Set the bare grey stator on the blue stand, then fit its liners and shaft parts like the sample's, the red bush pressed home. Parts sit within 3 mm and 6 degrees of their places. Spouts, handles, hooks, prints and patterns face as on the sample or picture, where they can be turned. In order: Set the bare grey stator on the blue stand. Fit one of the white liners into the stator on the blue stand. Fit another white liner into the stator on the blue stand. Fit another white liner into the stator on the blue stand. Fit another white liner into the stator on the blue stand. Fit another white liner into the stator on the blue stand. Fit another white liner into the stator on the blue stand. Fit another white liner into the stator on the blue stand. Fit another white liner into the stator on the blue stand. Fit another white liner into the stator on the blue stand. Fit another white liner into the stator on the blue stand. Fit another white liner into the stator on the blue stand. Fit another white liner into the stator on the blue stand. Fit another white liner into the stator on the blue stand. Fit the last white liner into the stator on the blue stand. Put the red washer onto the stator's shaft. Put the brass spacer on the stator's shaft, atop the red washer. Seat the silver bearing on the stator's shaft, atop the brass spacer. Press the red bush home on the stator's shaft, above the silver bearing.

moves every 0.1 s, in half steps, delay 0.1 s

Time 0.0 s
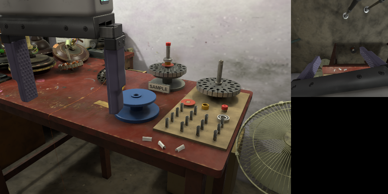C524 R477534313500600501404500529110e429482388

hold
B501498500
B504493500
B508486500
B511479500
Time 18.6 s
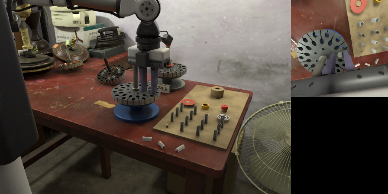C524 R500571410500600499587500450022e411497410

hold
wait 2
R500490500500502500500
R504482498500508500500
R509484494500524500500
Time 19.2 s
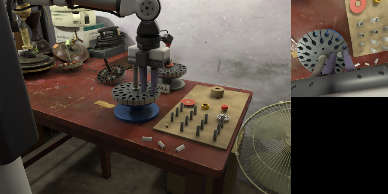C524 R500570410500600499586500450022e411497410

R516494489500540500500
R523500482500562500500
R531500475501580498500
R535504473501590498500
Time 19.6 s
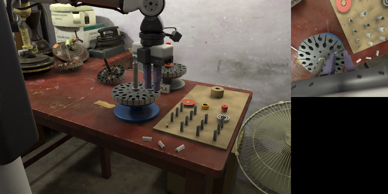C524 R504568407499600499569500427022e414497411

R536510475500596500500
R537524473500598500500
R536536472501596498500
R532544477501584498500
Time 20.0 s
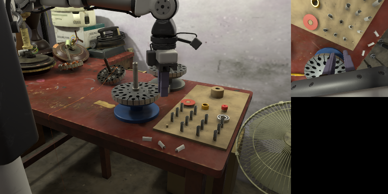C524 R511571402499600500506500400022e422500413

R526544482500570500500
R518534489500548500500
R510522493501528498500
R504510495501514498500
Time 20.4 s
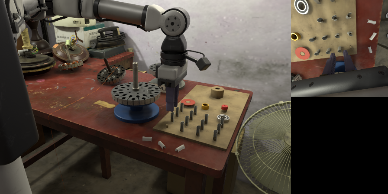C524 R517579398499600500456500410022e429505415

R501502498
hold
hold
R499510502
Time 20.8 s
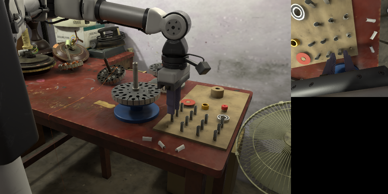C524 R518580397500600501450501413022e430506415

R499518502500500500486
R499516502
R500506500
hold
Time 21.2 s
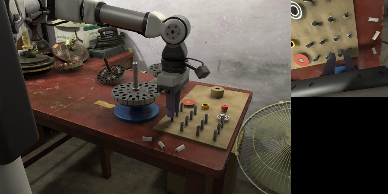C524 R517583397500600501450500413022e430507415

hold
hold
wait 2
R500486500500498500500
R499468502500492500500
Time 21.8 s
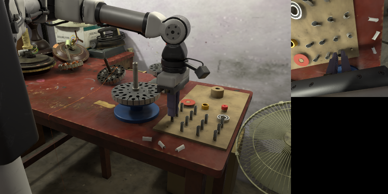C524 R517583397500600501450501413010e430507415

R492440507500476500500
R489422512500458500500
R484426518499436502500
R479444525499418502500
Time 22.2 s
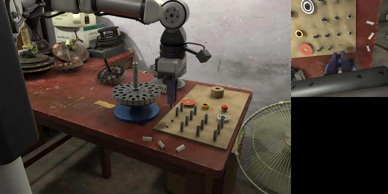C524 R516572399500600501466501406010e428501414

R476468529500406500500e470476490
R472488531500400500500e469490492
R472498531500396500500
R473502533500396500500
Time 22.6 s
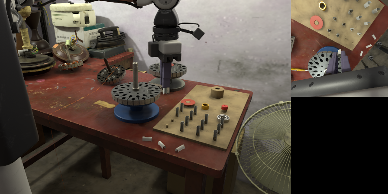C524 R511564404500600500531501405010e421495412

R475502531500398500500
R473500530500400500500
R475500527500410500500
R482502521500426500500
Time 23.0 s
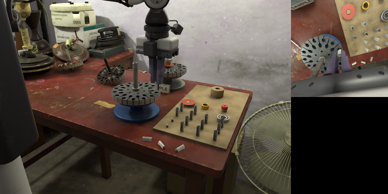C524 R505564411499600500588501452010e416492410

R488502516500450500500
R493504510500470500500
R496504505500486500500
R499504502
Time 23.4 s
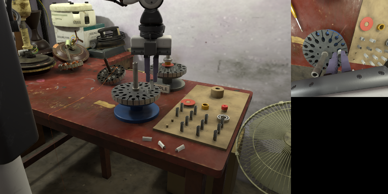C524 R502564415500600500600500491010e413490409

hold
R501504498
hold
hold
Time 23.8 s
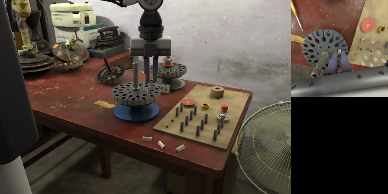C524 R502565415500600500600500493010e413491409

hold
hold
R500500500502500501500
R498502499
hold
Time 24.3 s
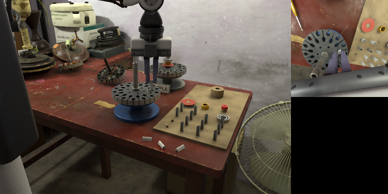C524 R502565415499600501600501492010e413490409

hold
R500500500502500501500
R500502500
R500506500
